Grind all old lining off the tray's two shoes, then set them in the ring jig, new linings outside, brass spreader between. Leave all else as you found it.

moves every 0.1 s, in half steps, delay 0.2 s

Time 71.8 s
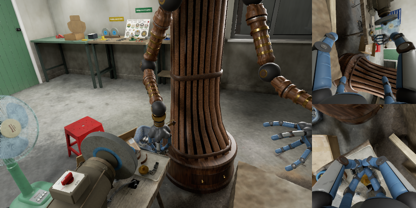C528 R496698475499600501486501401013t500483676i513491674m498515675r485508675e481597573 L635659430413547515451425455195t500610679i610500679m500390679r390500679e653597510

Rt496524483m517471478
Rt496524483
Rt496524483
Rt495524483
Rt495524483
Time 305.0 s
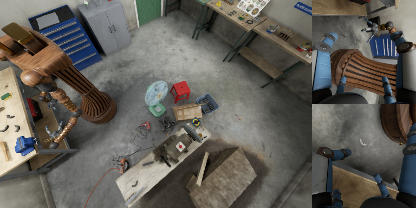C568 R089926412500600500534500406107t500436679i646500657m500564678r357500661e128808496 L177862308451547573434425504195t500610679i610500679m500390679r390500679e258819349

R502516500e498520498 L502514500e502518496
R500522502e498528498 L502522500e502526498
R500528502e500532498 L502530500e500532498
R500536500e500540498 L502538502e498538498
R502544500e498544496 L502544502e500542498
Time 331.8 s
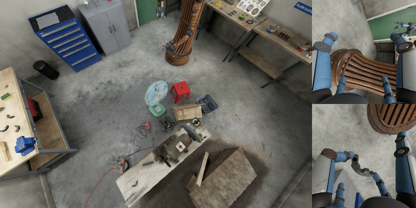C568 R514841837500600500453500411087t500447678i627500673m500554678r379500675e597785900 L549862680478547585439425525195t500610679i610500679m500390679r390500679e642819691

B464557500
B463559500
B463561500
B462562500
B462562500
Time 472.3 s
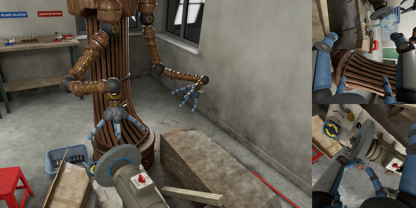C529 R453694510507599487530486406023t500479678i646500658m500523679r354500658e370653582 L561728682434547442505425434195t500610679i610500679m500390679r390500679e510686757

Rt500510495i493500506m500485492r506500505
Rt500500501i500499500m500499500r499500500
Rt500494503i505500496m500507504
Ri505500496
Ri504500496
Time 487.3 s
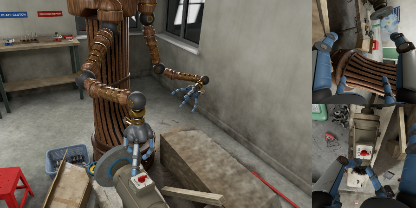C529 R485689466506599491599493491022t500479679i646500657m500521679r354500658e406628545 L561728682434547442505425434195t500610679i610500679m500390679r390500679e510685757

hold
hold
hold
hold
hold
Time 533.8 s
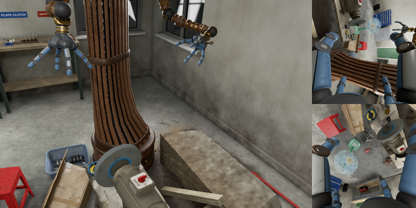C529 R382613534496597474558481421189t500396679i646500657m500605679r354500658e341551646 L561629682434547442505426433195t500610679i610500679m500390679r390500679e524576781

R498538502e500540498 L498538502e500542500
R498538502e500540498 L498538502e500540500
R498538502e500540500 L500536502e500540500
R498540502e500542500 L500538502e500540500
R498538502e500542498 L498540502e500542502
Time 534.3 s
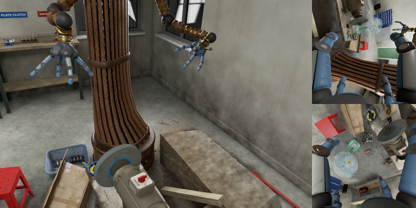C529 R382624534496597474558481421189t500396679i646500657m500605679r354500658e341563646 L561640682434547442505426433195t500610679i610500679m500390679r390500679e524587781

R498540502e500542500 L498542502e500542500
R498540502e500542500 L498540502e498542500
R498542502e500542500 L498542502e500542500
R498540502e500542500 L498540502e500542500
R498538504e500540500 L498538502e500542500
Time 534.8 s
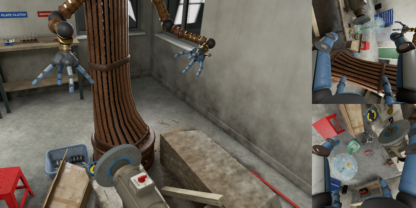C529 R382636534496597474558481421189t500396679i646500657m500605679r354500658e341574646 L561652682434547442505426433195t500610679i610500679m500390679r390500679e524599781

R498538504e500540500 L498538502e500542500
R498542502e500542498 L498542502e500542500
R498542502e500542498 L500542502e500542500
R500542502e502544498 L500542502e500542500
R500540502e500542500 L498540502e500542500
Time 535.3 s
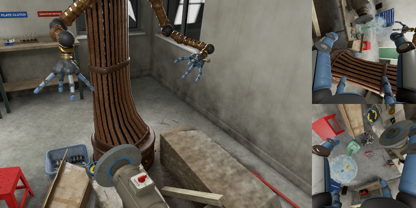C529 R382647534496597474558481421189t500396679i646500657m500605679r354500658e341585646 L561663682434547442505426433195t500610679i610500679m500390679r390500679e524610781

R498538502e500542498 L498538502e498542502
R498540502e500542498 L498540502e500542500
R498542502e500542500 L498542502e500542500
R498540502e500542500 L498540502e500542500
R498538502e500542500 L500540502e500542500
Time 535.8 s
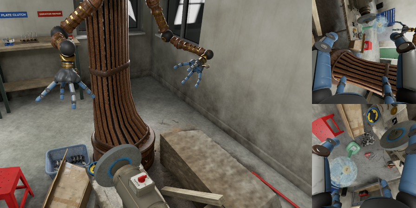C529 R382659534496597474558481421189t500396679i646500657m500605679r354500658e341597646 L561675682434547442505426433195t500610679i610500679m500390679r390500679e524622781

R498540502e500542498 L500540502e500542500
R498542502e500542500 L498544502e500542500
R500542502e500542500 L498542502e498542500
R500542502e502542500 L498540502e500542500
R498538502e500542498 L498538502e500540502
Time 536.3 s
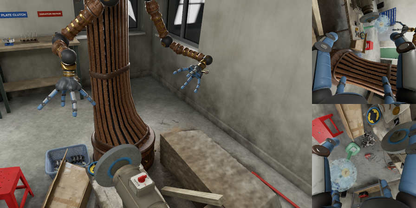C529 R382670534496597474558481421189t500396679i646500657m500605679r354500658e341609646 L561686682434547442505426433195t500610679i610500679m500390679r390500679e524633781

R498538502e500542500 L500540502e500542500
R498540502e500542500 L500540502e500542500
R498542502e500542500 L498542502e500542500
R498540502e500542498 L498540502e500542500
R498538502e500542498 L498538502e498542500
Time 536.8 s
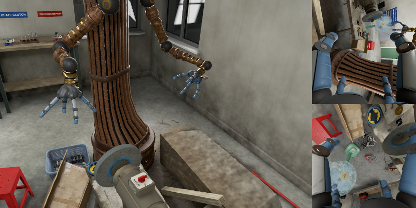C529 R382681534496597474558481421189t500396679i646500657m500605679r354500658e341620646 L561698682434547442505426433195t500610679i610500679m500390679r390500679e524645781

R500532502e498540498 L498534502e500542502
R500528502e498536496 L500528502e500538504
R498522502e498528498 L500520500e500528502
R498514502e500518500 L498514500e500518500
R498508502 L498508502
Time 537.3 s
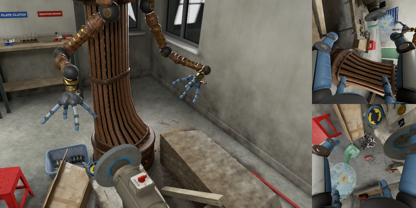C529 R382691534496597474558481421189t500396679i646500657m500605679r354500658e340630646 L561707682434547442505426433195t500610679i610500679m500390679r390500679e524655782

hold
hold
hold
R496554498498500500500
R494606496496502502500
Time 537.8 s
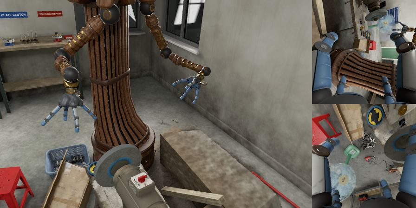C529 R382692534496597474558481421189t500396679i646500657m500605679r354500658e341631646 L561708682434547442505426433195t500610679i610500679m500390679r390500679e524656782

R496628494494502502500
R496626494494502500500
R496626496494502500500
R494626496494502502500
R496626496494500502500
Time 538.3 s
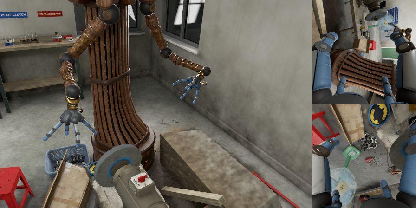C529 R381724532495595471557479420189t500396679i646500657m500605679r354500658e349640649 L561708682434547442505426433195t500610679i610500679m500390679r390500679e524656782

R496626496492500500500e538532492
R496628494492502500500e541534486
R496626494494502502500
R498626496494502502500
R498618496494502500500
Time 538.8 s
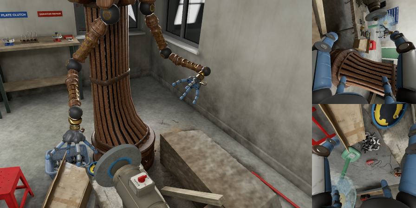C529 R379759530493594466556476421189t500396679i646500657m500605679r354500658e361649645 L561708682434547442505426433195t500610679i610500679m500390679r390500679e524656782

R498574500
R498524502498500502500
R498500502
hold
hold
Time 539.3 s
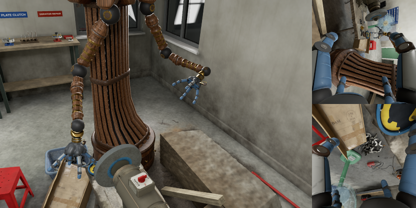C529 R379775529492593464556474421189t500396679i646500657m500605679r354500658e368654641 L561708682434547442505426433195t500610679i610500679m500390679r390500679e524656782

hold
R500500498
R502500498
hold
hold
hold
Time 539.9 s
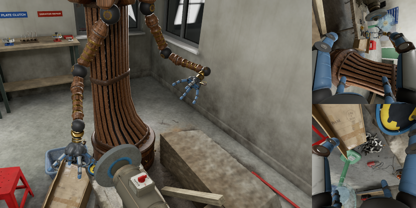C529 R379775529492593464556474421189t500396679i646500657m500605679r354500658e369654641 L561709682434547442505426433195t500610679i610500679m500390679r390500679e524656782

R501448516506494500500
R504398532514486501500
R504378540518484501500
R506380540518484499500
R506380540518482499500
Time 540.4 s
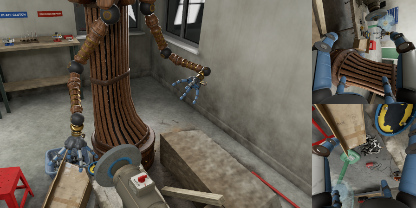C529 R380758534493595470562481424189t500396679i646500657m500605679r354500658e358647646 L561708682434547442505426433195t500610679i610500679m500390679r390500679e524656782

R506380540520482499500e432438498 L500500500
R508380540520482499500e435438491
R508380540520482499500e448446495
R506380540520484497500e474470507
R506378540518484497500e495492516
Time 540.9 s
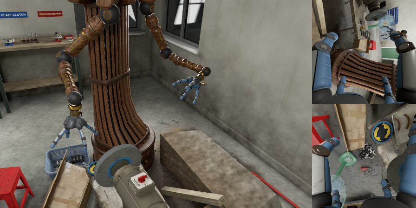C529 R383726546497599485573492433189t500396679i646500657m500605679r354500658e341632647 L561709682434547442505426433195t500610679i610500679m500390679r390500679e524656782

R506378540518482497500e497496510
R506388538518484497500e486482495
R501432524512490497500
R498476508
hold
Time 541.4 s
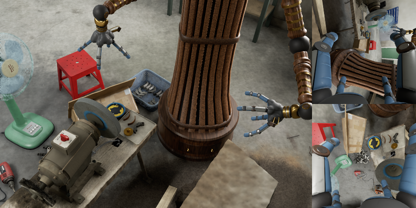C548 R434800620499600499486499401189t500396679i646500657m500605679r354500658e497730704 L628811520418547533443426465195t500610679i610500679m500390679r390500679e700758598

R499498502501500498500
hold
Rt500503500m500497500
R502500501t500508500m500492500
Rt500511500m500488500
Rt500510500m500488500
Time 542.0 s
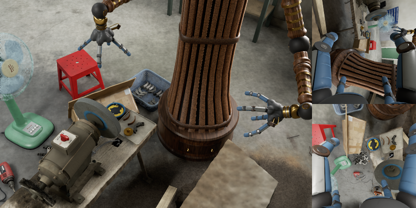C548 R434800620500600500486500401186t500397679i646500657m500603679r354500658e496730704 L628811520418547533443426465195t500610679i610500679m500390679r390500679e700758598

Rt500507500m500489500
Rt500505500m500488500
Rt500504500m500488500
Rt500506500m500488500
Rt500507500m500488500
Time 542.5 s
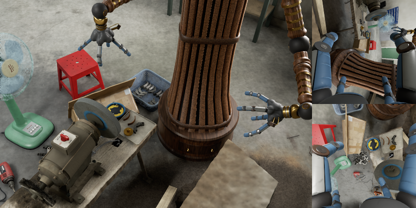C548 R434800620500600500486500401154t500411679i646500657m500585679r354500658e496730704 L628811520418547533443426465195t500610679i610500679m500390679r390500679e700758598

Rt500509500m500488500
Rt500508500m500488500
Rt500508500m500488500
Rt500508500m500488500
Rt500508500m500488500
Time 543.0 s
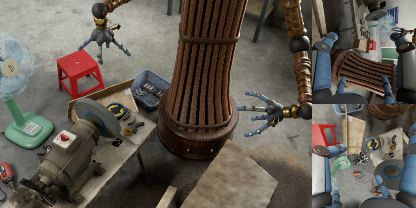C548 R434800620500600500486500401123t500423679i646500657m500566679r354500658e496730704 L628811520418547533443426465195t500610679i610500679m500390679r390500679e700758598

Rt500510500m500488500
Rt500512500m500488500
Rt500512500m500488500
Rt500512500m500488500
Rt500512500m500487500
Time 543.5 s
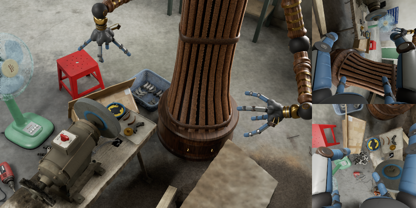C548 R434800620500600500486500401093t500437679i646500657m500550679r354500658e496730704 L628811520418547533443426465195t500610679i610500679m500390679r390500679e700758598

Rt500513500m500487500
Rt500513500m500487500
Rt500513500m500487500
Rt500513500m500494500
Rt500513500m500495500
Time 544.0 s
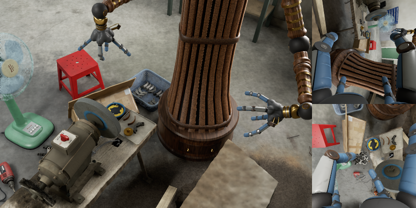C548 R434800620500600500486500401055t500456679i646500657m500532679r354500658e496730704 L628811520418547533443426465195t500610679i610500679m500390679r390500679e700758598

Rt500513499m500498499
Rt500506497i498500502m500489495r501500501
Rt500502500i500500501m500499500r500500499
Rt500502499m500496498r501500500
Rt500511496i496500503m500488494r503500503
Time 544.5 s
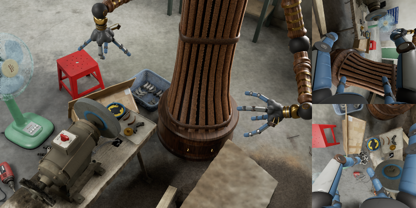C548 R434800620500600500486500401028t500473677i646500658m500522677r354500658e496730704 L628811520418547533443426465195t500610679i610500679m500390679r390500679e700758598

Rt500500501i499500500m500503501r499500499
Rt500501500i501500499m500499500r499500500
Rt500496503i503500497m500509504r499500499
Ri503500497m500505502r496500496
Rt500499501i505500496
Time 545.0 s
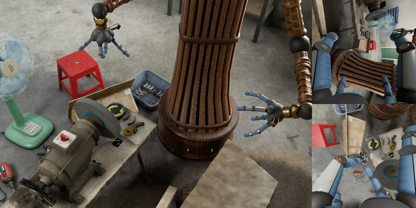C548 R434800620500600500486500401023t500476678i641500662m500520677r357500661e496730704 L628811520418547533443426465195t500610679i610500679m500390679r390500679e700758598

Ri503500497r497500497
Ri503500497r496500496
Ri505500496r497500497
R501498503i509500492
Ri509500492
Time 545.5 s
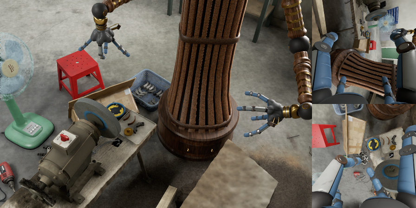C548 R434800620500600500486500401029t500475679i638500664m500524678r357500660e496730704 L628811520418547533443426465195t500610679i610500679m500390679r390500679e700758598

Ri505500496
Rr497500497
hold
hold
R501494503r497500497 L501494503
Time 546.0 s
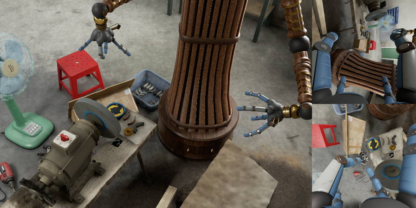C548 R434800620500600500486500401029t500475679i646500658m500524678r358500661e496730704 L628811520418547533443426465195t500610679i610500679m500390679r390500679e700758598

R501482503e502484501 L501482503e499486502
R501466503r497500497e502466501 L501468503e500466500
R501454503r497500497e500456500 L502454501e500456500
R501448503r497500497e499454502 L500446500e502458501
R502450501r494500494e499458502 L499450502e502460501
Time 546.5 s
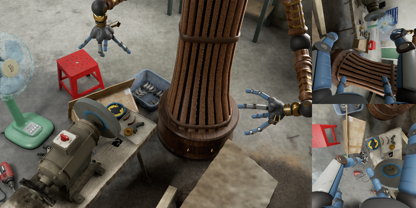C548 R434793620500600500486500401029t500475679i646500657m500524678r360500663e496724704 L628805520418547533443426465195t500610679i610500679m500390679r390500679e700753598

R502456501e500460500 L501458503e500460500
R502462501e500460500 L501460503e500460500
R501462503e500460500 L501462503e500460500
R501470503e503462499 L502470501e498460499
R501484503e503476499 Le497474497
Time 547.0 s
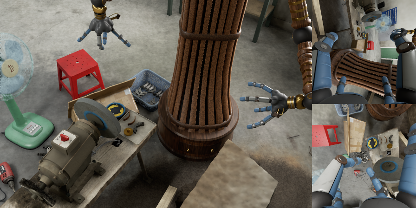C548 R434781620500600500486500401029t500475679i646500657m500524678r360500663e496713704 L628793520418547533443426465195t500610679i610500679m500390679r390500679e700742599

L499496502
hold
hold
hold
L508454486484492497500
